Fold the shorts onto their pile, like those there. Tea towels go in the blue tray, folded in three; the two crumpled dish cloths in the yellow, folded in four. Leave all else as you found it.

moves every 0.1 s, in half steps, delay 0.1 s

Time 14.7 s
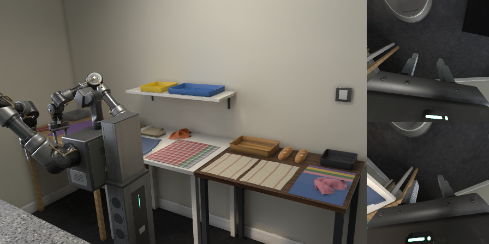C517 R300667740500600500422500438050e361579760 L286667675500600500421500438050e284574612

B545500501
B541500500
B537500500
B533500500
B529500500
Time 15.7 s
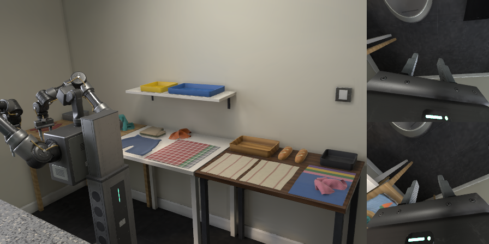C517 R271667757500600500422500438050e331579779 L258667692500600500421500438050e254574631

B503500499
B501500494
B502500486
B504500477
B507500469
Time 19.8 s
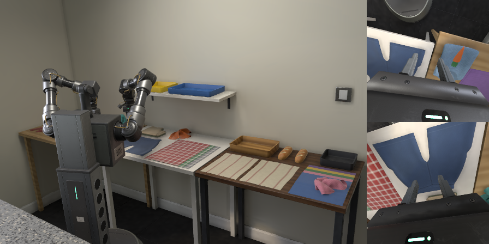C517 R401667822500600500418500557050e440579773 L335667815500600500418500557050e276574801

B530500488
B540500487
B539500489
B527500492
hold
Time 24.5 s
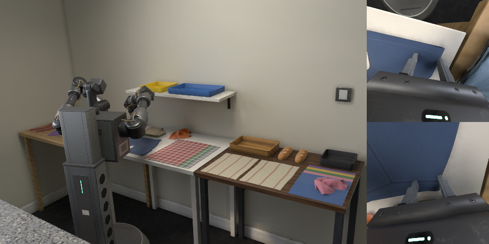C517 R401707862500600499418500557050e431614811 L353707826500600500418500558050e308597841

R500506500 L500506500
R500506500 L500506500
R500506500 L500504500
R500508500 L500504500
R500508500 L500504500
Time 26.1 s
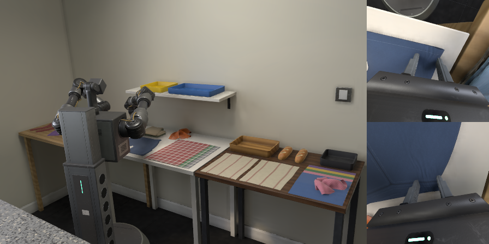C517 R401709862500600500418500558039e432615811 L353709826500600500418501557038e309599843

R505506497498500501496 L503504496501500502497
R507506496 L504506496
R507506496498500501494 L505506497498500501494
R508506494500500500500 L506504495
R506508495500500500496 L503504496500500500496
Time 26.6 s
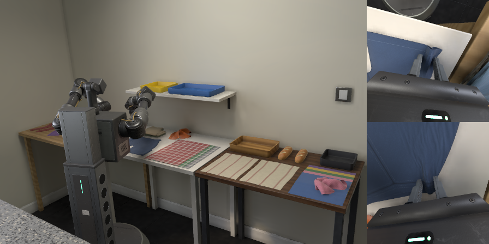C517 R402709861500600500418500558029e433615811 L355709825500600500418500558029e311599842

R507506496 L504504496
R507506496500500500494 L504506496501500502494
R509506495 L506506495
R507506496500500500495 L504504496498500501495
R509508495 L505504497
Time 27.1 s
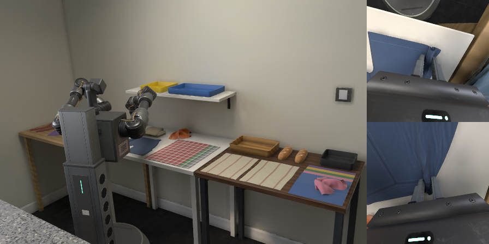C517 R403709860500600500418500558015e435614811 L356709824500600500418500558015e312599842

R507508496498500501497 L505506497498500501497
R509506495 L506506495
R509506495500500500494 L506504495500500500494
R509506495499500498494 L506504495500500500494
R509506495 L504504496500500500495
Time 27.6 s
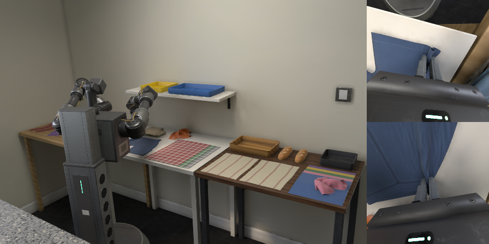C517 R404709859500600500418499557008e437614810 L357709823500600500418500557009e314599842

R509506495 L504506496498500501495
L504504496
hold
R504508500
L500506500
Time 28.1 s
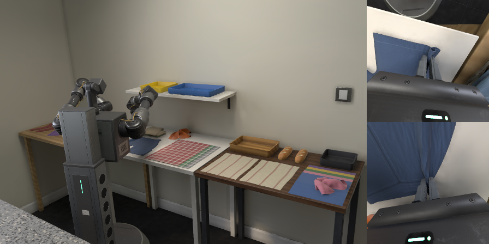C517 R405709859500600500418500557008e437613810 L358709822500600500418500557008e315599842

R504506500
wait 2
R504502500503500501500 L502496499
R504496500 L503486496
R505488497505500502500 L506472495
R504480496508500503500 L506462495
R504474496511502504500 L506456495
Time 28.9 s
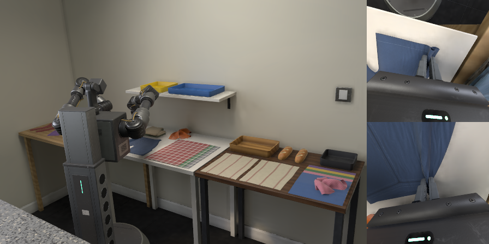C517 R406708858499600502418498557007e439612809 L359707822500600500418500557008e314597840

R504474496511500504500 L508454494
R505474497509500504500 L510454493
R505476497509500504500 L510456493
R507478496511500504500 L512458492e497466472
R508478494512500505500 L514460488502500499500e502466472
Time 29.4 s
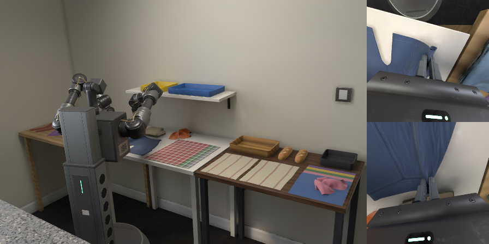C517 R407702858496599510418491557007e447608806 L361696821500600500418500557008e312589836

R510478493512500505500 L520462486
R513480491513500507500 L524462481504500498500
R513482491513500507500 L529464481504500498500
R515482490513500507500 L528464479503500496500
R517482489513500507500 L529466478503500496500
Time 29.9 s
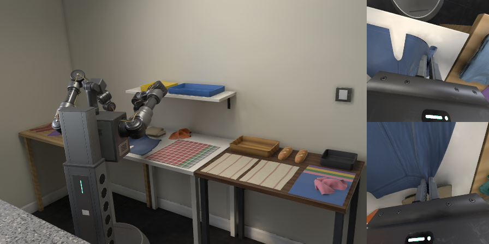C517 R410697856491597520419481556007e456605801 L365686817501600502418500557008e313582829

R517484489513500507500 L529470478504500498500
R517486489513500509500 L533476477504502500500
R518488487513500509500 L538478474504500500500
R521488485514500511500 L543478469504500500500
R521488485514500511500 L545478468505500502500e545480460
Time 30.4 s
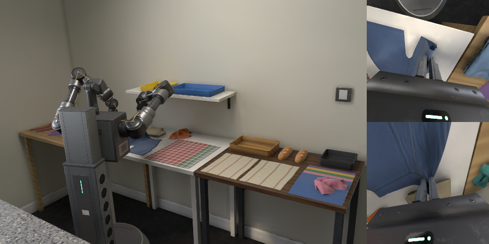C517 R414693853485594531421469553007e468604794 L373679812502600505418499558008e319577823

R523490484514500511500 L545480468505500502500e545482457
R521490485514498511500 L541484470505500502500
R518492487512498510500 L534488474
R512494492508500507500 L524492481
R507498496 L513496491502500499500
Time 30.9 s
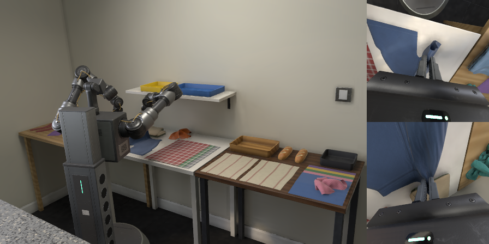C517 R419690849476588542424456548007e481606786 L384675804501600509418495557008e329574814

hold
R500500500 L500498500500500500500
hold
hold
hold
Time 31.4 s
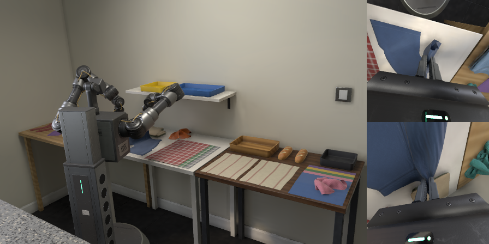C517 R420690849475587543425455547007e483607784 L385674803501600510418495557008e331573813

hold
hold
hold
hold
R498500501
R496500502 B500500498
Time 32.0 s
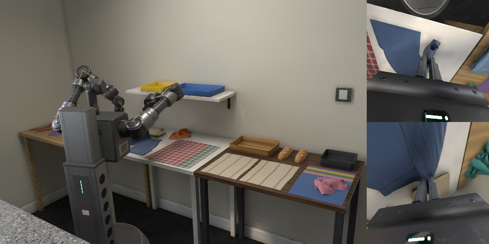C517 R420690849475587543425455547007e483607784 L385674803501600510418495557008e331573813

R496500502 L497500499 B500500496
R496500502500498500500 L496500500 B500500494
R495500503e493494504 L496500500500498500500 B500500492
R489500505500498500500 L495498503 B500500490
R488500506502498499500 L491498505500496500500 B500500488
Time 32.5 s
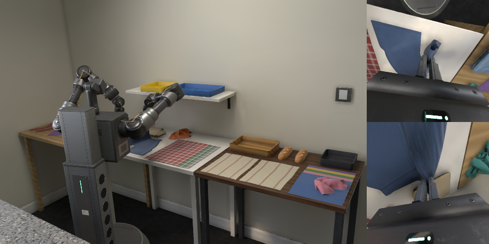C517 R421690848475587543425455548007e483607783 L386674803501600510419495558008e332573813

R484500508502496499500 L488500504500496500500 B500500486
R480500510500494500500 L487500505500496500500 B500500485
R475500513500494500500 L485500505500494500500 B500500483
R474500515500494500500 L483500506500494500500 B500500481
R470500515500494500500 L481500507500492500500 B500500480
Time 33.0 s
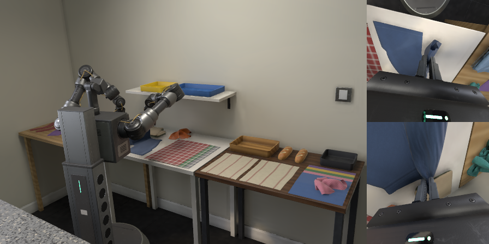C517 R423690847476587544426455549007e483606779 L388674802501600510420495560008e334573816

R468498516500494500500 L479500506501492502500 B500500479
R463498519500492500500 L477500507501492502500 B500500478
R463498521500492500500 L476498510500492500500 B500500477
R462500522500490500500 L474498511500492500500 B500500477
R460500523500490500500e469500527 L474500511500490500500 B500500476
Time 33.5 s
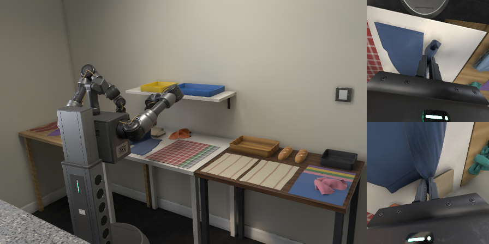C517 R425690846477587544426455550007e482607775 L389674802501599510421495561008e338573819

R457500522502490499500e469498527 L473500509500490500500e477494503 B500500476
R458500523502490499500e469498527 L471500510500490500500 B500500475
R455500523501490502500e469502527 L471498510500490500500 B500500475
R456500524501490502500e470504529 L471500510500490500500 B500500476
R456500524500490500500 L472500512500490500500 B500500476
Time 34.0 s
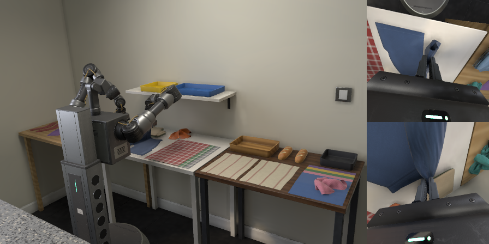C517 R425690845477587544427454550007e479607770 L389674801501599510421495561008e341572823

R456498524500490500500 L472500512500490500500 B501500477
R457500522500490500500 L473500509500490500500 B501500478
R458500523500492500500 L471500510500490500500 B500500479
R460500523502492499500 L474498511500490500500 B500500480
R461500520502492499500 L475498508501490502500 B500500481
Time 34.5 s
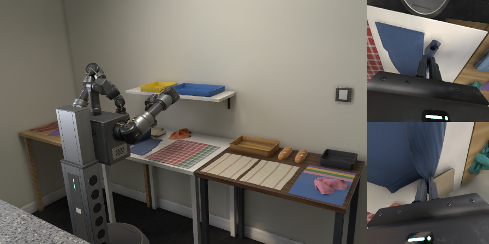C517 R425690846477587544427454551007e475608767 L389674802502599510421495561008e344571827

R463500521500492500500 L478498509501492502500 B500500482
R467500519500492500500 L478500509500492500500 B500500484
R469498518500492500500 L479500508500492500500 B500500486
R470500515500492500500 L479500508500492500500 B500500488
R471500514500494500500 L482500505500494500500 B500500490
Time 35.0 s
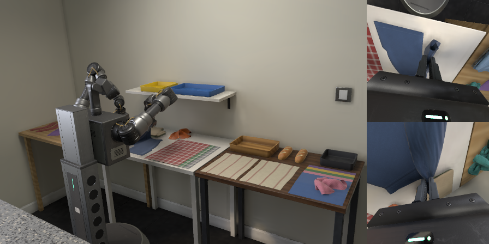C517 R424690847476587544426455550007e472609766 L388674802501599510420495560008e346571830

R477500512502494499500 L484500504500496500500 B500500492
R481500512 L488498504500496500500 B500500494
R484500508500496500500 L489498505 B500500496
R488500506 L490500503500496500500
R489500505500498500500 L492500502
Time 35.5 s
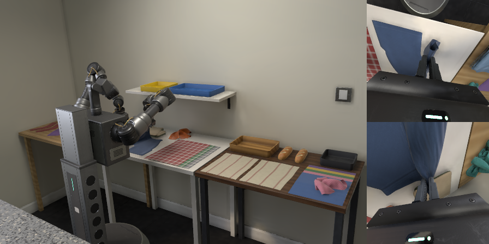C517 R422690848476587544425455548007e469610766 L387674803501599510419495559008e346571832

R491500505
R493498504500498500500 L498498501
hold
R500500500
L499500498
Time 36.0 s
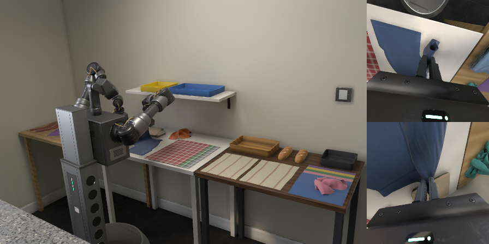C517 R420690849475587543424455547007e468610767 L386674803501599510419495558008e345571832

hold
hold
L500500500
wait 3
Le503506505
Le507516519
Le512526528
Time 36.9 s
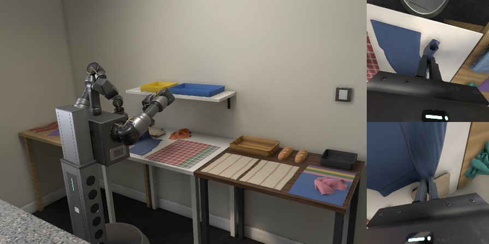C517 R420690848475587543424455547007e468610767 L386674803501599510419495558008e345571833

R502500499 L502500499e515524526
R504500498 L508500494501500502500e520516508
R508500494501500502500 L516500487e527504491
R511500490502500504500 L525500483502500504500e533500481
R513498491502500504500 L529502481501498506500e537500477
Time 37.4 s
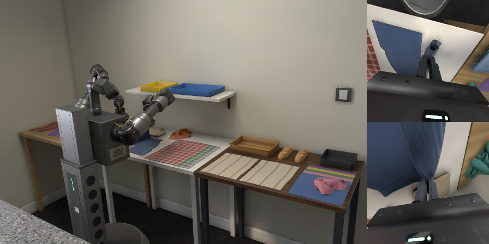C517 R421690848474586543425454547007e469611766 L388674802500599511419494558008e349576836

R515500490500498504500 L532504479501498506500e543502474
R517500489500498504500 L533502477501500506500
R516500487501498506500 L537502475502500504500
R517498489503500505500 L537504475503500505500
R517498489503500505500 L535504476501498506500
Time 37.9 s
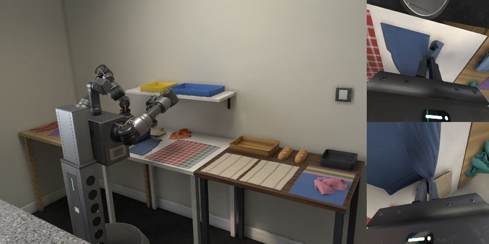C517 R425690845470585544426450546007e474612763 L396675796495599512419489557008e360576830

R517500489501498506500 L533506477501498506500
R514502488499498507500 L531508477503500505500
R515506490499498507500 L531514477504500504500
R515508490499498507500 L533518477504500504500
R517512489499498507500 L533524477503500505500
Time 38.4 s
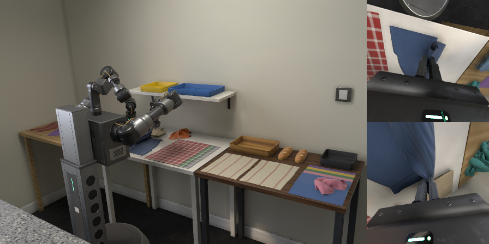C517 R429691843465583544428446545007e480614759 L404677791490598514419483556008e370578822

R515514490499498507500 L531528477503500505500
R515516490501498506500 L529532478504500504500
R513516491501500506500 L526532480504500503500
R510514493501500506500 L521532485504500503500
R508516494498498505500 L516532487e530520476
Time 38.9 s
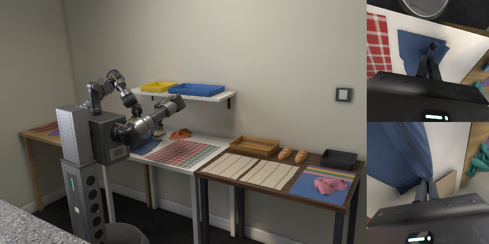C517 R432694840460581543431442544007e485619755 L411684785485597517420478556008e382583813

R507518496497498504500 L514536488501500502500e529522477
R507520496497498504500 L514540488501500502500
R506522495498500505500 L513542491501500502500
R506522495498500505500 L513544491501500502500e536546500
R505520497 L512544492501500502500e538556508
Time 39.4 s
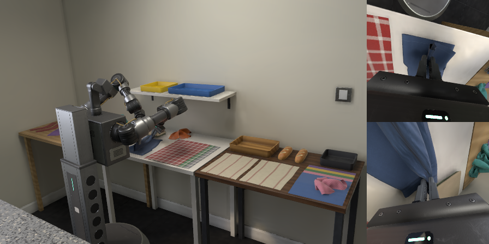C517 R434699839456580541433440544007e487623754 L415694783484597519420476555008e390590808

R505518497499498503500 L509542491e536560513
R504518498499498503500 L506534495e528552511
R504514498 L506528495e522544509
R502508499499500503500 L504520496501500502500e515532504
Le509516500
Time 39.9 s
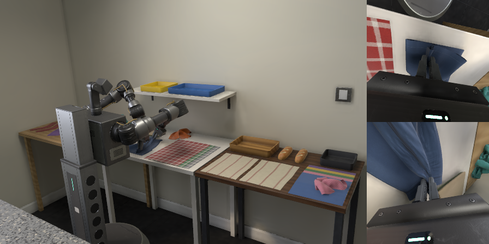C517 R435703838454579540434439544007e489627754 L417703781483597519420475555008e397602811

hold
R498500501
hold
hold
hold
R502498499497500495508 L502500499499500498510
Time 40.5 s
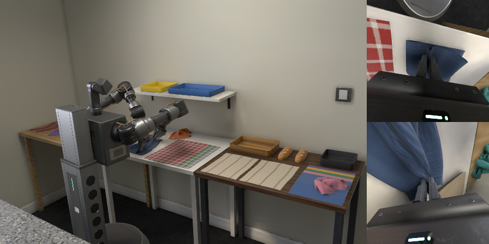C517 R435704838453579540435439544007e489628754 L417704781482596519421474555008e398604811

R504496498495500491515 L504498498498500496515
R504494498491500487500 L503498496
R504494496487502484508 L503496496497500495507
R506494495487502482500 L506498495497500495500
R508496494488500481500 L507498496495500494500
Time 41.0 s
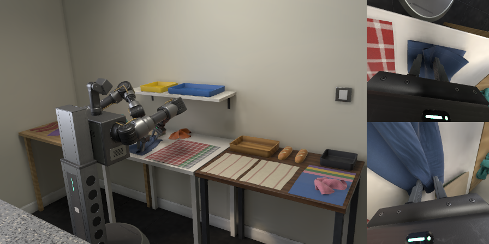C517 R436703838459584536430446547030e485623757 L418703781484597518420476555030e398604811

R508500494488500481500 L510500493495500494500
R512500492487500484500 L515500490494500492500
R516502487487500484500 L520500486493502490500
R523500484487500482500 L524500481491502487500
R525502483487502482500e468468512 L528500479490500485500
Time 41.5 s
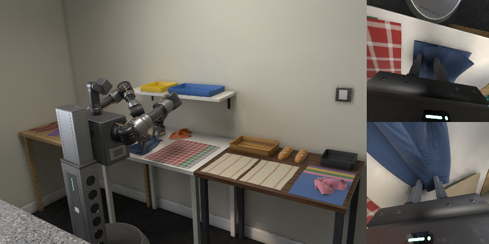C517 R439703836472592527424462552030e478616761 L421703779490599514419484556030e397605814

R524500481487502482500e470470511 L528500479488500486500
R526502480487500482500 L526500480488500486500
R526500480489500483500 L524500481491500487500
R523502484490500485500 L520500486493500490500
R520498486492500488500 L513498491494500492500
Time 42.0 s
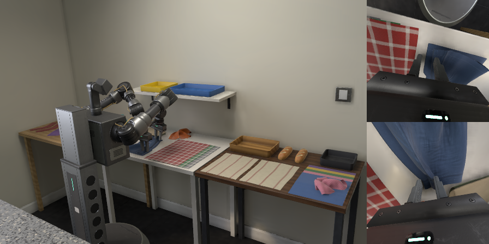C517 R445703831487598517420480556030e472610764 L428703774502600505418499557030e397606817

R512488487497500490500 L505484497495502494500
R506474486504502491500 L500468504497500495500
R501456484508502494500 L495448507497500495500
R496444479509500495500 L493434508
R495446482506500495500 L493434508
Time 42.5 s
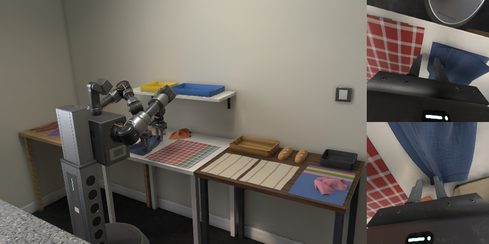C517 R448699828495599516419487557030e471605761 L429698773508600501418506558030e394604820

R495456485 L495446507499500498500
R498474492502500499500 L497470504
hold
R500500500500500500500
L500500500
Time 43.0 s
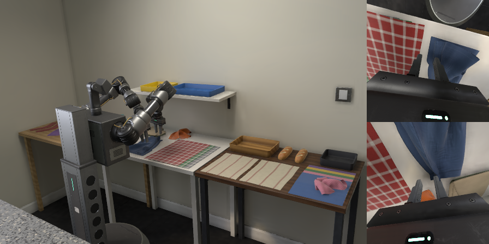C517 R447689825497598520418486556030e471598756 L428687775509600500419507558030e388597822

R498500501
hold
R498500501500500500493 L498502501498500501493
R492500506497500499500 L492504506499500503500
R484502513495500498487 L481506516500500504489
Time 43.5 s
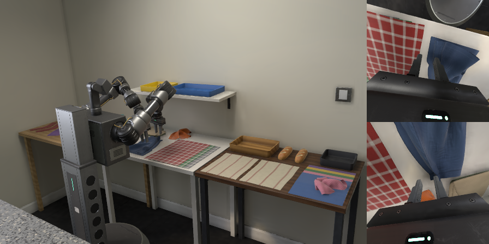C517 R447690825497598519418487556028e471598757 L428687775509600500419507558026e388597822

R472502521489500496500 L470508524501500506500e486498521
R465504524487500496494 L462512531499500507493e482500527
R463504528486500494500 L461514533500500509500
R464506527488500495492 L460516531500500509493
R470506524488500495500 L465518529499500507500
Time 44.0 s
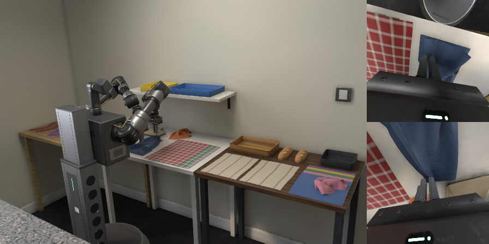C517 R441690829500599511418494557008e460599765 L421690781504600500418503558006e385597828

R474508520489500496500 L471518523498500505500
R480514517 L478524518
R483522515496500502500 L485528514
R488534513495500503500 L489536510
R490544512 L491540509
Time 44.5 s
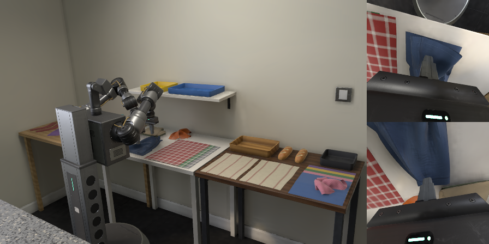C517 R434693835502600504418500557000e449603773 L414695786500600499418501558000e383601834

R488548513496500502500 L491542509
R490546512 L491540509
R493538508499500503500 L494534505
R496530504 L496526504
R496518502
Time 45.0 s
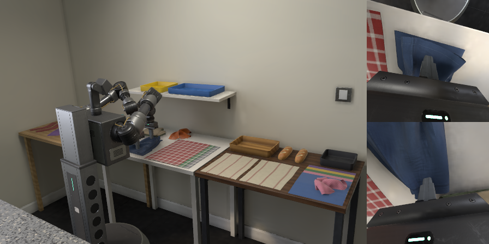C517 R432704837500600500418500557000e447612779 L412705788500600499418500558000e385608837

L498504501
hold
hold
hold
hold
R500500500 L500502500
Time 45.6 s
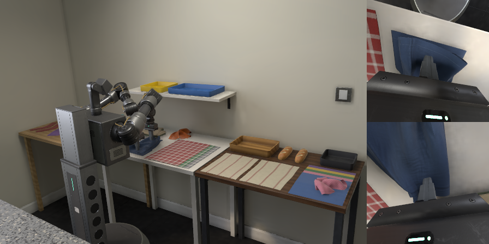C517 R432706838500600501418500557000e447613779 L412706789500600499418500558000e385610837

R500502500
R500504500 L500504500
hold
R500502500
R500502500 L499502498
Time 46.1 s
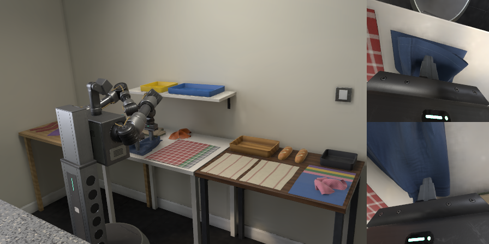C517 R432707838500600501418500557000e447614779 L412707789500600499418500558000e385610838

R500504500
R502504499498500501510 L502502499500500500510
R504502496498500501509 L505500497500500500509
R508500494500500500516 L506500495500500500514
R510498493 L508500494
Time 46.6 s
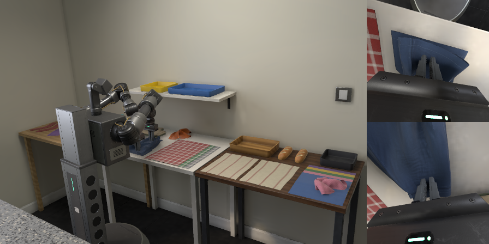C517 R432708837500600500418500557010e447614779 L412707788500600499418500558010e386611837

R508498494500500500516 L510500493500500500516
R508500494 L508500494
R508500494500500500524 L508500494500500500508
R508500494 L508500494
R508500494500500500521 L510500493502500499508
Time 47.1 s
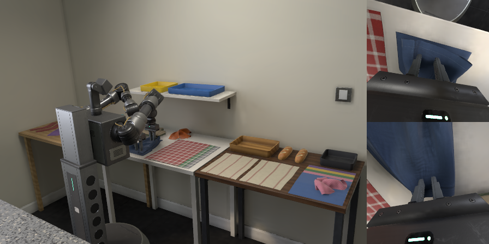C517 R434707836500600500418500557026e449614778 L414707787500600499418500558032e387611836

R508500494 L508500494
R508500494500500500508 L509498495500500500508
R509500495 L509498495
R509500495500500500508 L508500494500500500508
R508500494 L508500494
